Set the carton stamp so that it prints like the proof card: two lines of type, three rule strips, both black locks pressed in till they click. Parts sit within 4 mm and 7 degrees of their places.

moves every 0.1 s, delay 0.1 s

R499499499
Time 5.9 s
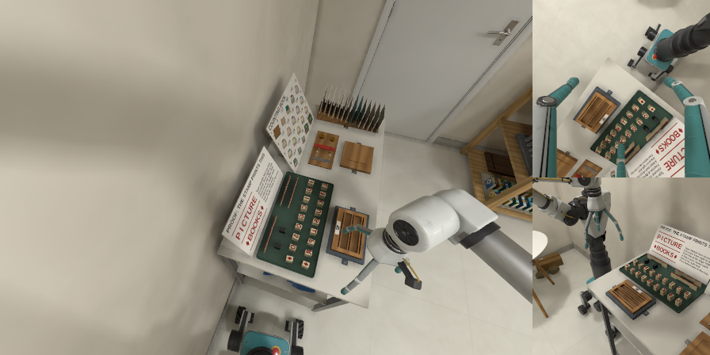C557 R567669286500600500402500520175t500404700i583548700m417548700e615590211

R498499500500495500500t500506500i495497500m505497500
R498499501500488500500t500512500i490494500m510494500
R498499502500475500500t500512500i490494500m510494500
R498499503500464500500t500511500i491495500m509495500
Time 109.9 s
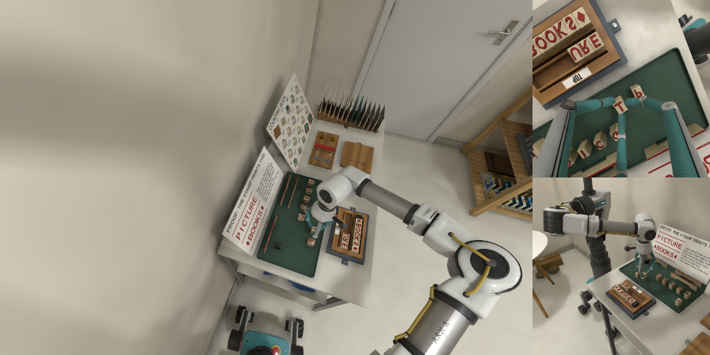C557 R548721330498600494402497480024t500480699i513507698m483511699e612628274

R514485500502462502500
R518494499504450503500e516509485
R521497499505443503500
R522498499505439502500
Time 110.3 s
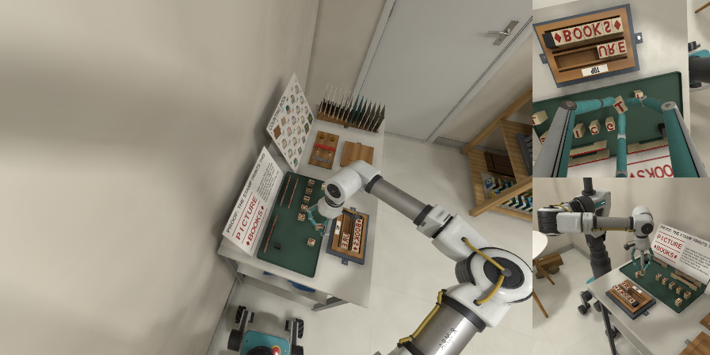C557 R553714330497600496417495444024t500480699i513507698m483511699e616628270

R522498499505439501500
R522499499505438501500
R522499499505438501500e515512484
R522499499506438500500t500504499m502494499e515511482
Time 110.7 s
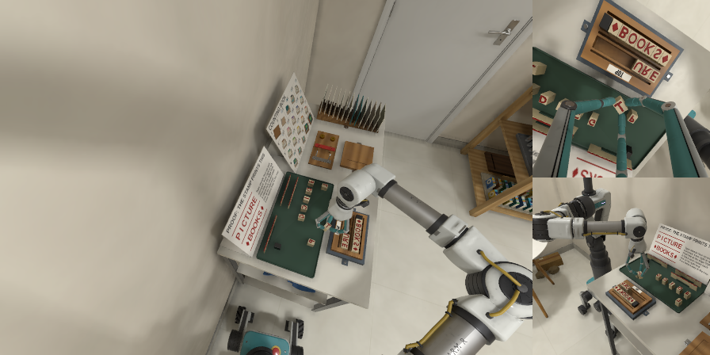C557 R560713330496600500475499403024t500480699i513507698m483511699e622632264

R522499499506438499500e514509482
R522499499507438499500e514512482
R522499499506438498500e513512483
R522499500506439498500t500503499m504496498e513513482
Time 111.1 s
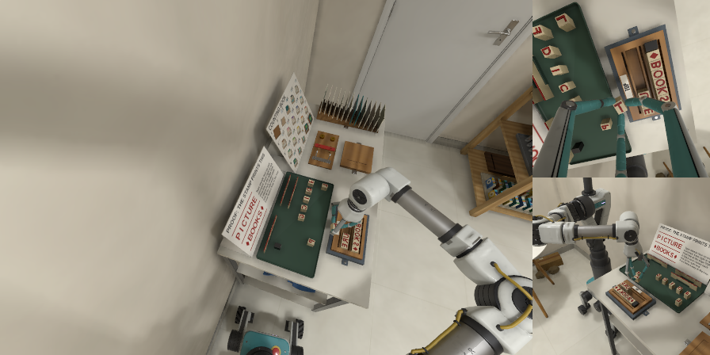C557 R568713330495600503548505412024t500480699i513507698m481510700e627636258

R522499499507439497500e512511482
R522499500507439497500e511512483
R520500499507443496500e510509483
R517503499506451496500
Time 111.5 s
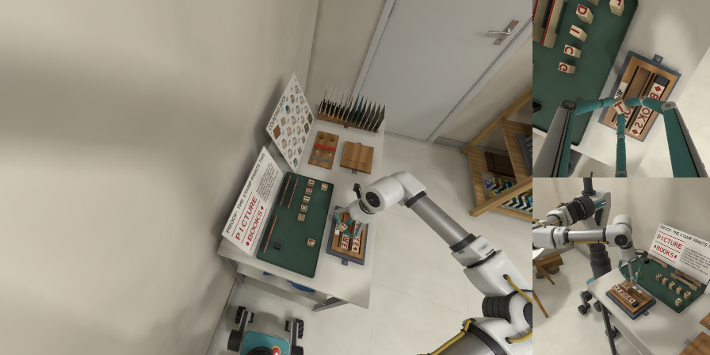C557 R576713331493600507594509467024t500480699i513507698m482510699e631639252

R512508499504464497500
R506514499502479498500
R502515500501491499500
hold
